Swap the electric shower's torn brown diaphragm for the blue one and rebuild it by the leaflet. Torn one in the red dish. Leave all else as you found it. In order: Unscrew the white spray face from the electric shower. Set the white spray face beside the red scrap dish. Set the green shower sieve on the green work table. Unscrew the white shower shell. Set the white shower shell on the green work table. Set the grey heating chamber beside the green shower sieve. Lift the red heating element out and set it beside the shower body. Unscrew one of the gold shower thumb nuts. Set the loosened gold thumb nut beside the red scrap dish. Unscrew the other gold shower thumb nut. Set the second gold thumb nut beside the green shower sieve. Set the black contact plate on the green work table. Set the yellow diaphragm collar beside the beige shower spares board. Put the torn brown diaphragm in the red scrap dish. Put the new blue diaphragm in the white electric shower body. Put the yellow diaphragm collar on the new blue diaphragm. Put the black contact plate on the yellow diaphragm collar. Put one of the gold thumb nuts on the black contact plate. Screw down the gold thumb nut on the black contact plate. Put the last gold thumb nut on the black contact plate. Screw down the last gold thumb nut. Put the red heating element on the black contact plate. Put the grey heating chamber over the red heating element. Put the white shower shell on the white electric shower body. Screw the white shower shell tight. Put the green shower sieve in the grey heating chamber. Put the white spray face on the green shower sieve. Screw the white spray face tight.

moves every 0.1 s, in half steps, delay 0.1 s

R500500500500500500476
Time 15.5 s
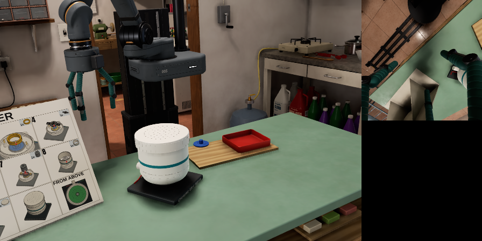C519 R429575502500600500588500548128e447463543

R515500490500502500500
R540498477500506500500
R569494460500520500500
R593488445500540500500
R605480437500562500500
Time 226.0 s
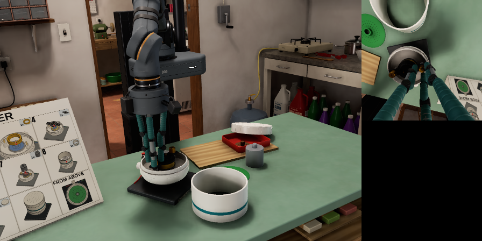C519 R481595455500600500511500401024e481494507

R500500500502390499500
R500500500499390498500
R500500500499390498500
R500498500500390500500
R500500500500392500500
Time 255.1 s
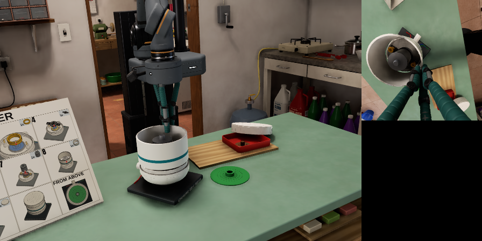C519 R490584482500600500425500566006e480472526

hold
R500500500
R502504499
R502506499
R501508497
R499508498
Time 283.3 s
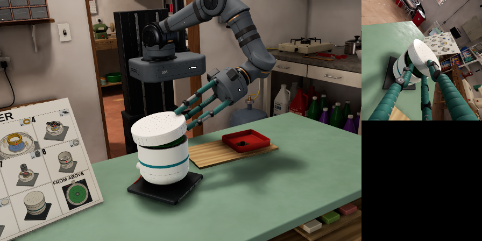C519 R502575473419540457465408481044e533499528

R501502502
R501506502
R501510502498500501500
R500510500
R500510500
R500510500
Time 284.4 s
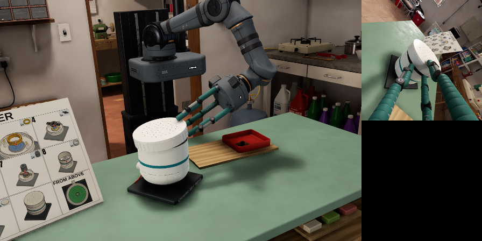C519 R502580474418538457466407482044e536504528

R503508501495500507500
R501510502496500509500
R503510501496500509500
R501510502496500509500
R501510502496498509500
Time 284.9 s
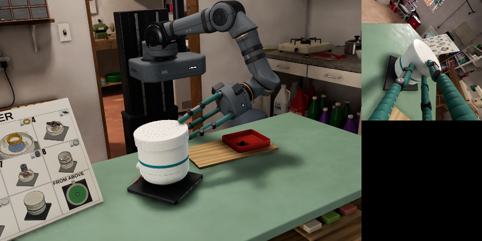C519 R503582474416530456473405486044e540511527

R501506502496498506500
R500502500
hold
hold
R500496500500502500514
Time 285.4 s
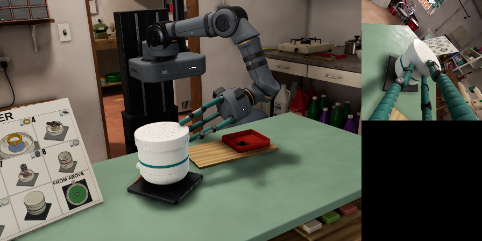C519 R503584474415526454477403488044e542515527

hold
hold
hold
hold
hold
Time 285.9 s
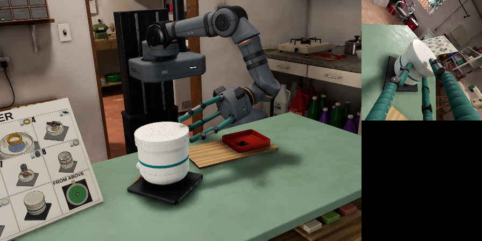C519 R503583475414526455477403488058e542515527

hold
hold
R522500511
R543498523498500496540
R545488522496502484540
R527476513494508467540
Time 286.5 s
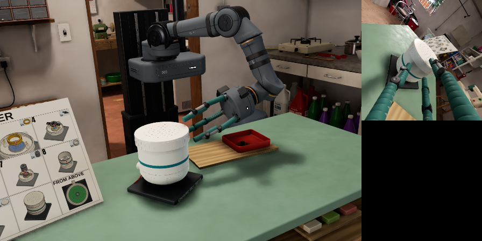C519 R508583477415526455476404488060e545515529

R497464499495516446540
R475456486494522431536
R460452480495528424500
R454454476496534423500
R450460474500540426500e347420496
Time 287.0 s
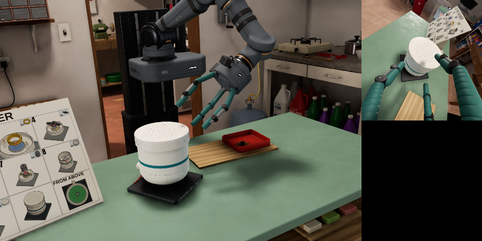C519 R507574476432564464431427501100e524487531

R449464470506544429500e357448488
R446472469510546432500e369470482
R445482468514546435500
R449502470515544443500
R455522474516538452500
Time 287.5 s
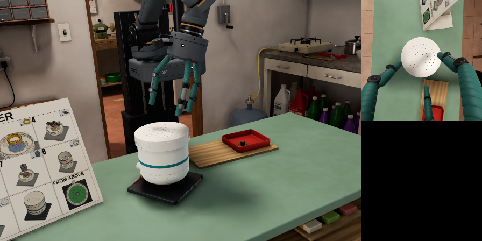C519 R493565469476596489408481534110e488474528

R470538482511524469500
R486542489506512486500
R496532497502504495500
R500518500
R498508501
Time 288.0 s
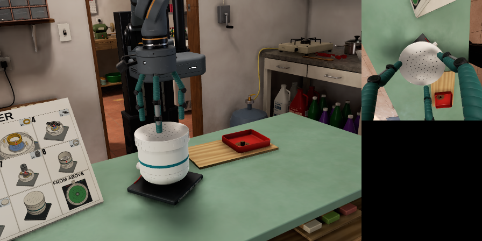C519 R486573465500600500414500551110e475481519

hold
hold
hold
R500514500500480500500
R498528501500462500500
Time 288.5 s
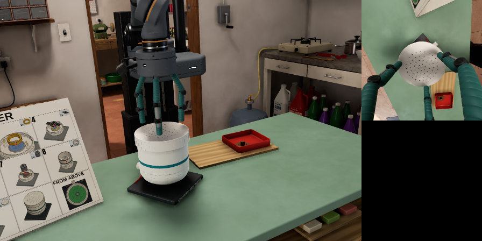C519 R486575465500600500413500549110e475481519

R498530501500470500500
R500522500500498500500
R500518500500546500500
R500518500500588500500
R500518500500608500500
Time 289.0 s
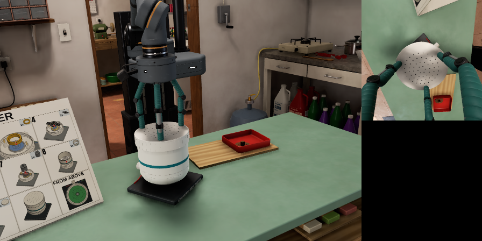C519 R486578465500600500417500555111e475483518

R500518500500610500500
R500518500500610500500
R500518500500610500500
R500518500500610500500
R500518500500610500500
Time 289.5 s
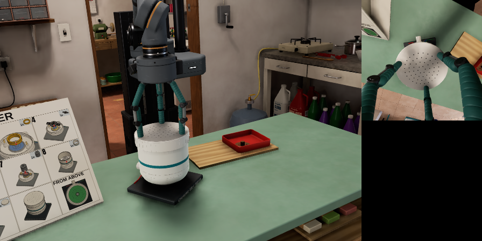C519 R486578465500600500506500600111e477481518

R500518500500610500500e498504496
R500518500500610500500
R500518500500610500500
R500518500500610500500
R500518500500610500500
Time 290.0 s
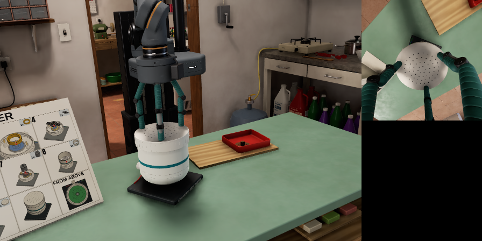C519 R486578465500600500589500545111e477481517

R500518500500610500500
R500518500500610500500
R500518500500610500500
R500518500500610500500
R500518500500610500500
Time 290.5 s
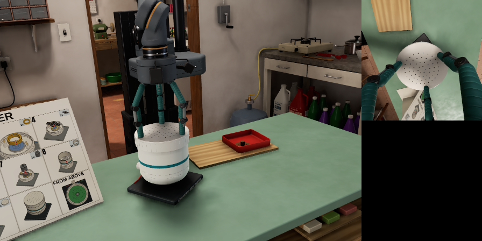C519 R486579465500600500584500445111e479480517

R500518500500610500500
R501518502500610500500
R501518502500612500500
R501518502500612500500
R501518502500610500500
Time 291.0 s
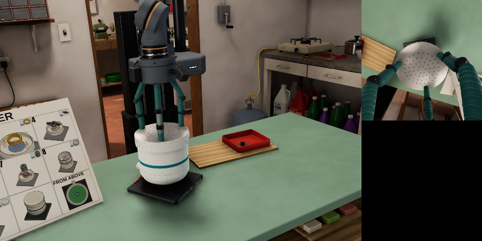C519 R486579465500600500494500400111e482479517

R501518502500610500500
R501518502500610500500e504504498
R501518502500610500500
R501518502500610500500
R501516502500602500500
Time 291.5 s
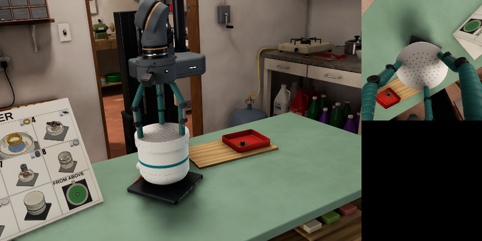C519 R486579465500600500410500456111e483479517

R501506502500562500500
R500496500500514500500
R500494500500458500500
R500496500500412500500
R501498502500394500500
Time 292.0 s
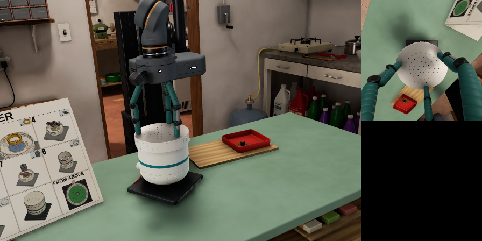C519 R486578465500600500405500469110e484479518

R500500500500390500500
R499500498500390500500
R500500500500392500500
R500500500500392500500
R500500500500392500500
